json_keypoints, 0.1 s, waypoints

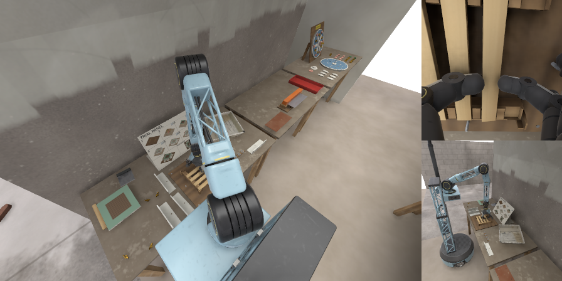R 506 -200 45, 3 0 -100, 100 1 3, 16, tips 0 -22 157, 30 95 176, 0 18 161, -30 95 176. Base. Head -43 50. Camera -4 151 1081, 47 -44 -77, -68 -73 0
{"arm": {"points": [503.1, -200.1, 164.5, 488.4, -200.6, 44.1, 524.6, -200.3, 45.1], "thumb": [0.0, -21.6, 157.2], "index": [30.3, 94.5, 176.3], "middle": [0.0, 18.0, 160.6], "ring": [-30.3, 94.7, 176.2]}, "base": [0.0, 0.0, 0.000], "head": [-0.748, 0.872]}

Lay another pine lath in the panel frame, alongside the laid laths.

{"arm": {"points": [503.0, -200.0, 163.8, 486.4, -200.6, 43.3, 526.6, -200.0, 44.4], "thumb": [0.0, -23.6, 157.0], "index": [30.3, 94.9, 176.0], "middle": [0.0, 20.4, 160.5], "ring": [-30.3, 94.4, 176.3]}, "head": [-0.736, 0.872]}
